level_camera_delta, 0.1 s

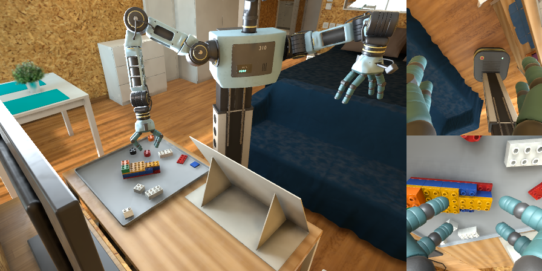R -257 639 948, 8 96 -27, 94 2 34, 54, tips 19 -35 118, 19 35 118, -19 35 118, -19 -35 118. L 513 340 799, 0 100 0, -97 0 -23, 112, tips 19 66 131, 19 -66 131, -19 -66 131, -19 66 131. Base. Camera 733, -1 52 85, 100 2 0

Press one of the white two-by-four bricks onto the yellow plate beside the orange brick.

R534502523501497498501t500500500i500500500m500499500r500500500 L500501499500500500500
